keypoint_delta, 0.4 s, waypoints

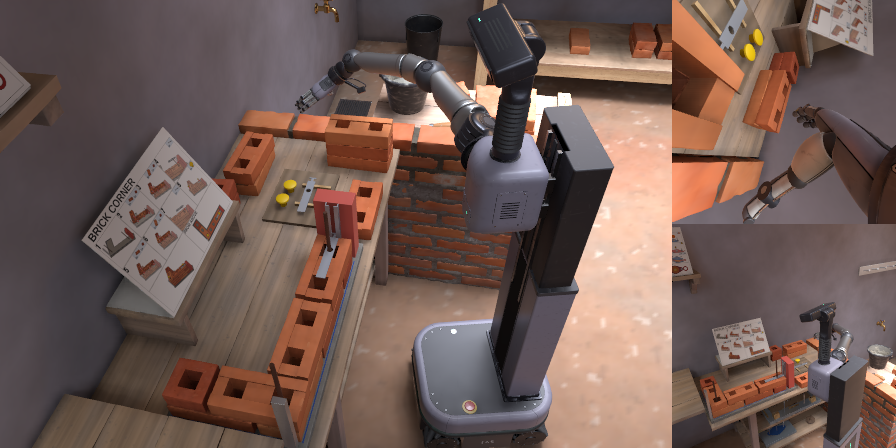R -145 1134 1654, -38 82 42, -74 -1 -67, 81, tips 12 -29 92, 17 107 92, 3 107 93, -11 108 90. Base. Camera 1344, -5 72 69, 100 7 0

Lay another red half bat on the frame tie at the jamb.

R500500500t500500500i501500500m500500500r500500500 B496430637
